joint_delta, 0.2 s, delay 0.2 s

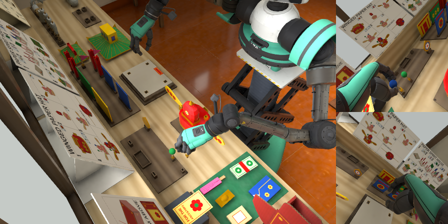R joints 97 76 -70 123 -108 78 -134, 492 -269 264, 6 0 -100, 100 1 6, 22, tips 15 28 125, 24 65 125, 6 65 125, -10 40 66, -21 39 60. L joints 49 43 -36 107 47 -66 17, 581 146 128, 17 -8 -98, -89 41 -18, 20, tips 15 -30 124, 24 -64 125, 7 -66 126, -10 -40 63, -21 -39 57. Torso joints 236. Base. Camera 921 594 1057, -32 -53 -79, -82 57 -5

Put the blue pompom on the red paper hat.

R501500501500501501500501t500501500i500500500r500500499l500500500 L494535504694481384641485t500497499i500501500m500502500r500500501l500500500 T499 B500500500
